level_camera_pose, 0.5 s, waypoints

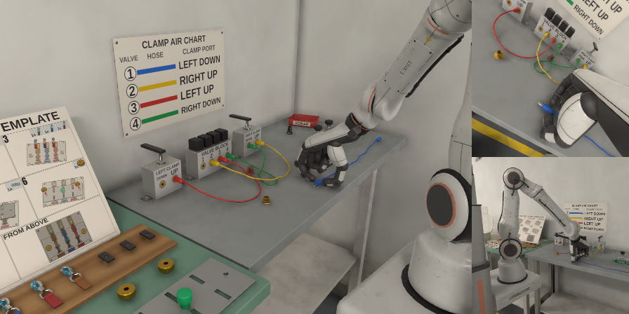R 234 482 986, 0 100 0, -78 0 63, 11, tips 24 43 154, 25 89 155, 9 61 105, -14 57 94, -31 55 85. Base. Camera 479, 0 38 93, 100 0 0
R558620496500600500422500563011t500500500i500500500m500500500r500500500l500500500 B500500500

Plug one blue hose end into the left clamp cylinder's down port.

R559621496500600500422500563002t500506500i500495502l501500499
